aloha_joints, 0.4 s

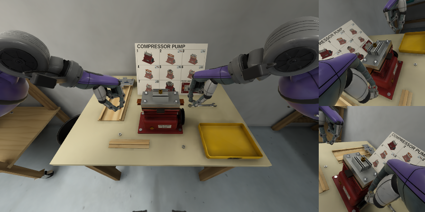R joints 87 57 -39 132 78 -80 37, 431 -116 224, -10 18 -98, 85 53 1, 0, tips 16 37 124, 16 59 125, 7 45 62, -10 43 56. L joints 86 64 -43 128 89 -72 18, 424 142 207, -14 -15 -98, -73 69 0, 1, tips 14 -36 124, 16 -58 125, 6 -45 63, -10 -43 55. Torso joints 379. Base. Head 0 48. Camera 181 0 476, 67 0 -74, 0 -100 0
[1.503, 1.116, -0.751, 2.226, 1.551, -1.260, 0.310, 0.01, 0.014, -0.036, 0.124, 0.016, -0.058, 0.125, 0.006, -0.045, 0.063, -0.010, -0.043, 0.055, 1.510, 0.988, -0.686, 2.297, 1.356, -1.404, 0.645, 0.00, 0.016, 0.037, 0.124, 0.016, 0.059, 0.125, 0.007, 0.045, 0.062, -0.010, 0.043, 0.056, 0.379, 0.000, 0.000, 0.000, -0.001, 0.836]

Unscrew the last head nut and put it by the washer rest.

[1.249, 1.200, -0.805, 2.210, 1.456, -1.036, 0.128, 0.00, 0.016, -0.049, 0.119, 0.018, -0.044, 0.120, 0.006, -0.045, 0.063, -0.010, -0.042, 0.056, 1.254, 1.180, -0.637, 2.348, 1.475, -1.184, 0.303, 0.00, 0.018, 0.051, 0.119, 0.018, 0.046, 0.121, 0.007, 0.045, 0.062, -0.010, 0.044, 0.056, 0.379, 0.000, 0.000, 0.000, -0.001, 0.836]
